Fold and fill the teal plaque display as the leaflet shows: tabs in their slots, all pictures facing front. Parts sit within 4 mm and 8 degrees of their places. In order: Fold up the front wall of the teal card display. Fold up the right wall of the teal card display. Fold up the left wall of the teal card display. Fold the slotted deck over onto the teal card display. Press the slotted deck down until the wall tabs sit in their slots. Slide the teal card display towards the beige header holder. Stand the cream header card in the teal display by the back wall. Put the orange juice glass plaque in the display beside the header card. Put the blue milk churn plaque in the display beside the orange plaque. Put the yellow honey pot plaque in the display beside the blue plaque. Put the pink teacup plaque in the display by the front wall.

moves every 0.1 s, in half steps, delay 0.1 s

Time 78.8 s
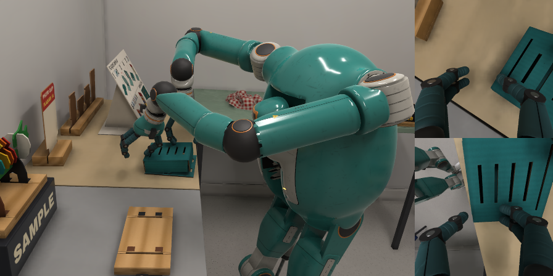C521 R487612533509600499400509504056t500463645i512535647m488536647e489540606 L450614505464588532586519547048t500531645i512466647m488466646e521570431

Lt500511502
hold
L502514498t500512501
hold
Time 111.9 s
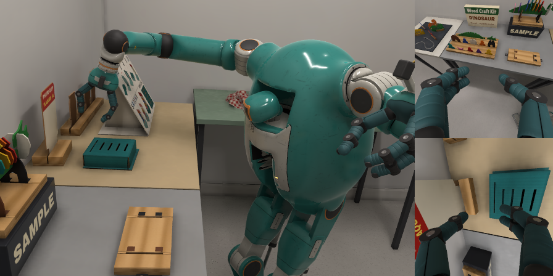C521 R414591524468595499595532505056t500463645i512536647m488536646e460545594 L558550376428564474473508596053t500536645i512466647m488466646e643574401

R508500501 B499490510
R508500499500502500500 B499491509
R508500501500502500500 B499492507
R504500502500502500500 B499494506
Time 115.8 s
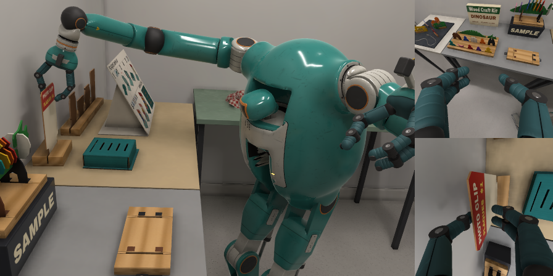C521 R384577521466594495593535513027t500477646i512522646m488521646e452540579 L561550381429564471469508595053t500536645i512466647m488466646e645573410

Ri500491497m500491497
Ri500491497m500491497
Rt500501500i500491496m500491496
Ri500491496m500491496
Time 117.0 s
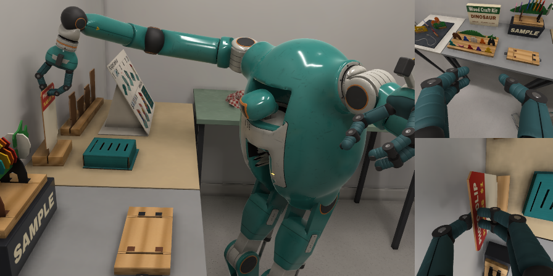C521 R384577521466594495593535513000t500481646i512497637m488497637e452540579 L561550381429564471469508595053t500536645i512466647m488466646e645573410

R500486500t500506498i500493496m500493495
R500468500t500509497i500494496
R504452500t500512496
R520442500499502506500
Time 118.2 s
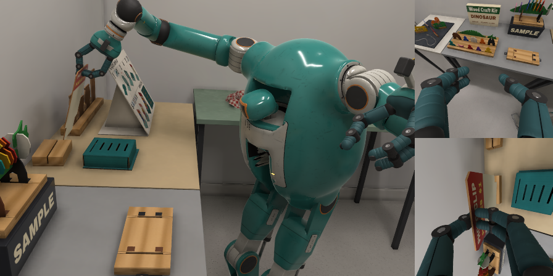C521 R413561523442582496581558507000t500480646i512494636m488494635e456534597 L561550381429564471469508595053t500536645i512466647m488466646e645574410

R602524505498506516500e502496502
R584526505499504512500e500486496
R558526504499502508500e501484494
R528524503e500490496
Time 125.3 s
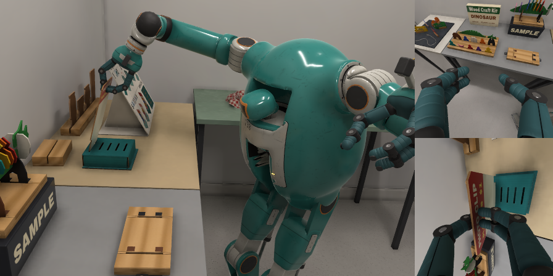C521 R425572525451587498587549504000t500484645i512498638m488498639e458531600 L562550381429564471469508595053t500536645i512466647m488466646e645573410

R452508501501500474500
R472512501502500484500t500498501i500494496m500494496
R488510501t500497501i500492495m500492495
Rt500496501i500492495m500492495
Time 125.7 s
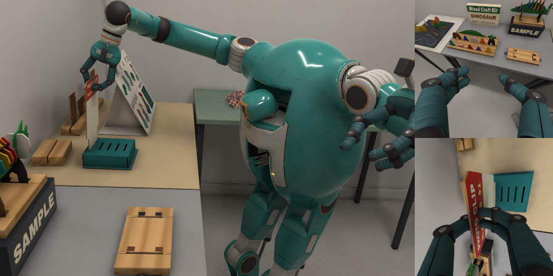C521 R416572525468595499595532504000t500483645i512498638m488498638e456532596 L561550381429564471469508595053t500536645i512466647m488466646e645574410

Rt500500499i500493495m500493495
Rt500504498
Rt500509497i500497498m500497497
hold
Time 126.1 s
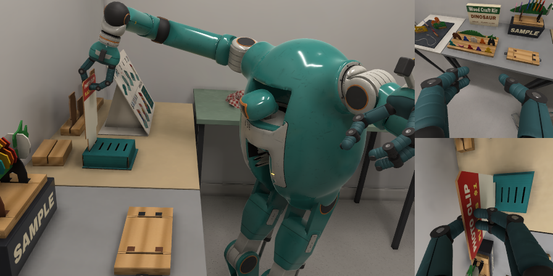C521 R416572525468595499595532504000t500477646i512492634m488492634e456532596 L561550381429564471469508595053t500536645i512466647m488466646e645573410

Rt500507499i500504503m500504503
R502498500t500510498i500506504m500506504
R504484500500500502500t500512497i500507505m500506505
R508474501500500504500t500512496m500505503
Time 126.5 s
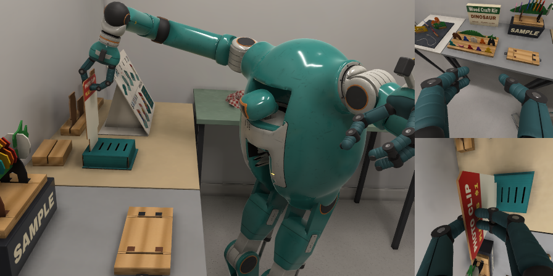C521 R416572525468595499595532504000t500479646i512494635m488494635e456532596 L561550381429564471469508595053t500536645i512466647m488466646e645573410

R520482500499500512500t500509497i500501501m500501501
R534498500498500520500t500506497i500496498m500496498
R542508503500500522500
R544512501499500524500
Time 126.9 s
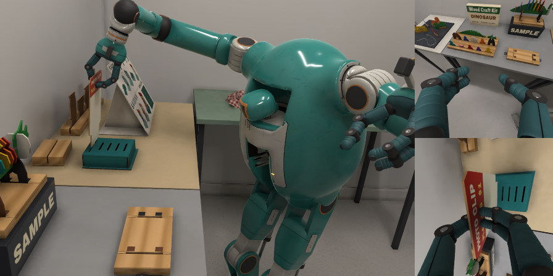C521 R419569525462593499592538504000t500485646i512500639m488500639e457530598 L561550381429564471469508595053t500536645i512466647m488466646e645573410

R544512501497502524500e506496515
R544512501498502522500e505496511
R544512501500500522500e502498504
R542512501500500522500
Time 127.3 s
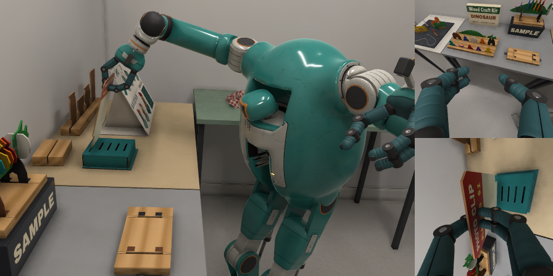C521 R429571526444583497583556502000t500484646i512498638m488498638e458530602 L561550381429564471469508595053t500536645i512466647m488466646e645573410

R526510501500500514500
hold
hold
hold
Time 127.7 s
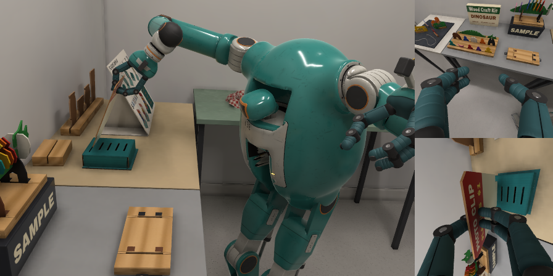C521 R435573526435576497576565502000t500484646i512498638m488498638e458530601 L561550381429564471469508595053t500536645i512466647m488466646e645573410

hold
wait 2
R492512499499498506500
R484522498499498510500
R490520501499498508500
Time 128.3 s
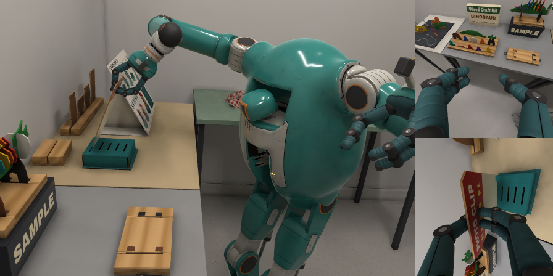C521 R434573526434575497575566503000t500484646i512498638m488498638e458531601 L561550381429564471469508595053t500536645i512466647m488466646e645573410

R502512500
R506508501
R506506501
R504504500
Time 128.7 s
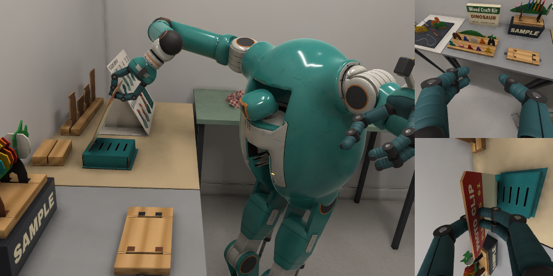C521 R433577526432573496573568503000t500484646i512498638m488498638e458533602 L561550381429564471469508595053t500536645i512466647m488466646e645573410

R502504498500500498500
R494500499501500492500
R480492500500500486500
R464486500500500478500
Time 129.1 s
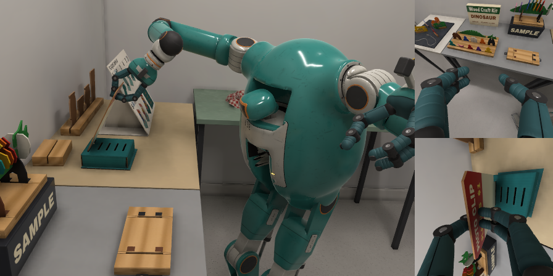C521 R434577526434575496575566503000t500484646i512498638m488498638e458533602 L561550381429564471469508595053t500536645i512466647m488466646e645573410

R452484499501500470500
R444486500500500466500
R440492499500500466500
R444500500501500470500
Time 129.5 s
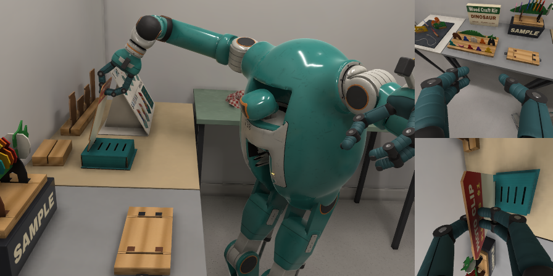C521 R424574525450587496587550503000t500483645i512498638m488498638e458531602 L562550381429564471469508595053t500536645i512466647m488466646e645573410

R454508499501500476500
R474510499502500486500
R492508501
hold
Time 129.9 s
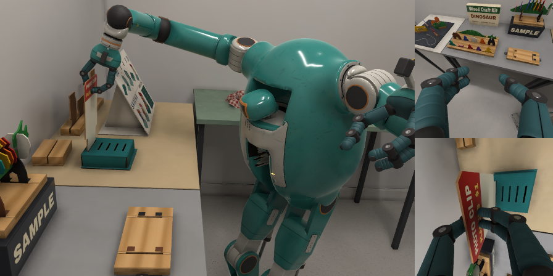C521 R415574525466594497594534503000t500483645i512498638m488498638e456532597 L561550381429564471469508595053t500536645i512466647m488466646e645573410

hold
hold
hold
R502488500
R506474501500500502500
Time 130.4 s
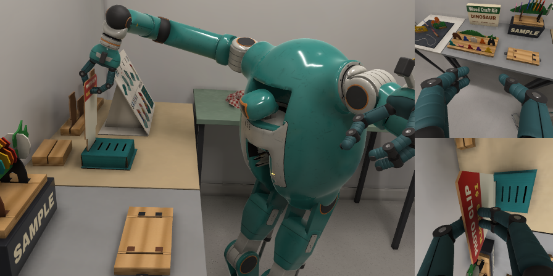C521 R415574525466594497594534504000t500483645i512498638m488498638e456532597 L561550381429564471469508595053t500536645i512466647m488466646e645573410

R520478500499500510500
R534496500500500518500
R540508500499500524500
R542512501499500526500
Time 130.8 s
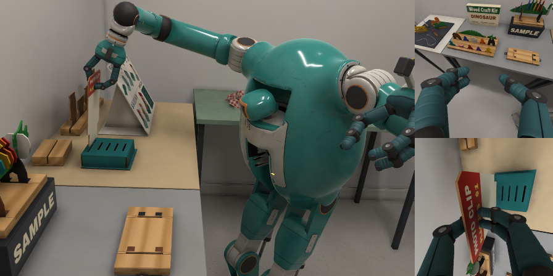C521 R419570525460591497591540504000t500483645i512498638m488498638e457531599 L561550381429564471469508595053t500536645i512466647m488466646e645573410

R544514501499502526500
R544516501499502526500
R544514499499500526500
R542512499499500524500e497500492
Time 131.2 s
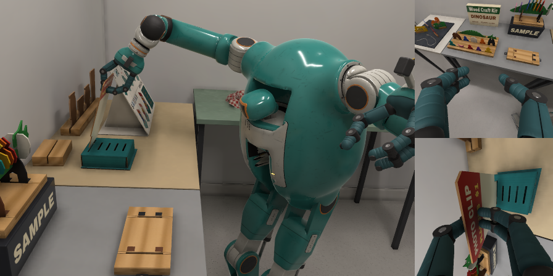C521 R428573525442581496581558502000t500483645i512498638m488498638e458531602 L561550381429564471469508595053t500536645i512466647m488466646e645573410

R526508499500500514500
hold
R500502500
hold
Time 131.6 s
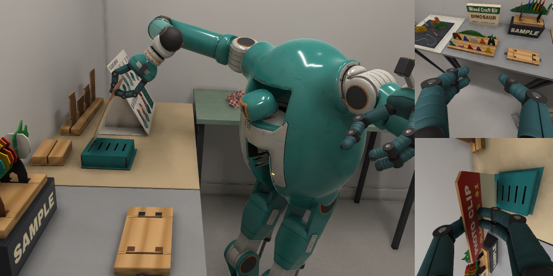C521 R434574525433574496574567502000t500483645i512498638m488498638e458531601 L561550381429564471469508595053t500536645i512466647m488466646e645573410

hold
hold
hold
R490510503500500502500
R483518504500498504500
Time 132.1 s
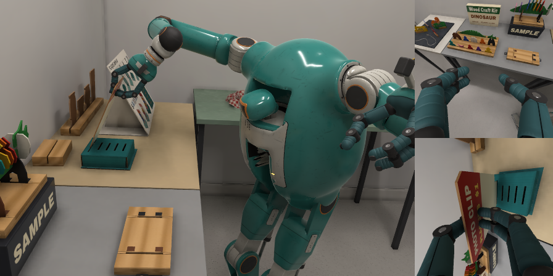C521 R434575525433574496574567502000t500483645i512498638m488498638e458531601 L561550381429564471469508595053t500536645i512466647m488466646e645573410

R490516503
R500510500
R504508498
R506506501
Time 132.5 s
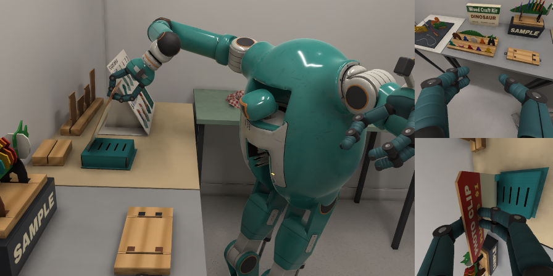C521 R432578526432573495573568503000t500483645i512498638m488498638e458533602 L561550381429564471469508595053t500536645i512466647m488466646e645573410

R506504501
R502504500
R494500499501500494500
R482492500502500486500
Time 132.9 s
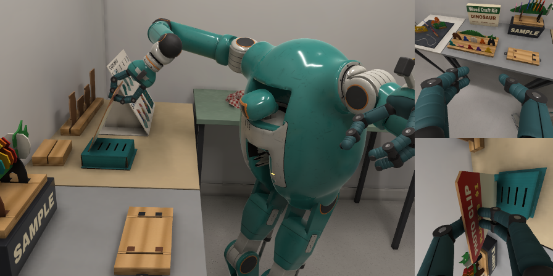C521 R433579526432574495574568503000t500483645i512498638m488498638e458533602 L561550381429564471469508595053t500536645i512466647m488466646e645573410

R466486498501500476500
R454484499501500470500
R446484498500500468500
R442488498500500466500
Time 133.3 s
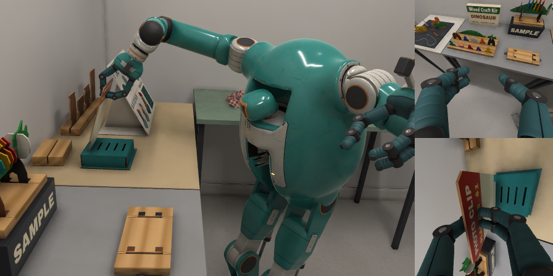C521 R425576525447585496585553504000t500483645i512498638m488498638e458532602 L561550381429564471469508595053t500536645i512466647m488466646e645573410

R448494498499500470500
R458500499501500476500
R476504499501500488500
hold
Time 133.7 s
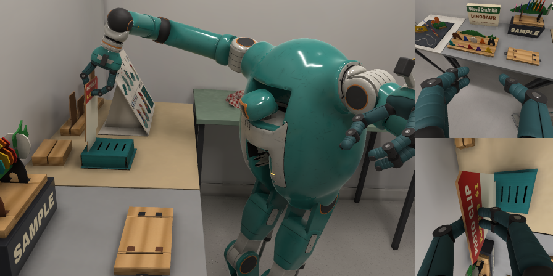C521 R415576525466594496594534504000t500483645i512498638m488498638e457532598 L561550381429564471469508595053t500536645i512466647m488466646e645573410

hold
R500500502
hold
hold
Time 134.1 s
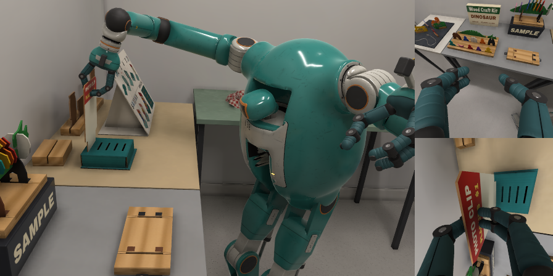C521 R415576525466594497594534504000t500483645i512498638m488498638e456532598 L561550381429564471469508595053t500536645i512466647m488466646e645573410

hold
R498514500
R496528500500500498500
R496534500
R496528498
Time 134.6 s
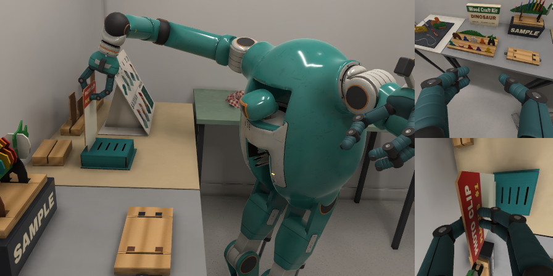C521 R414580525467594497594533504000t500483645i512498638m488498638e456534598 L561550381429564471469508595053t500536645i512466647m488466646e645573410

R498520500
R500512500
hold
hold
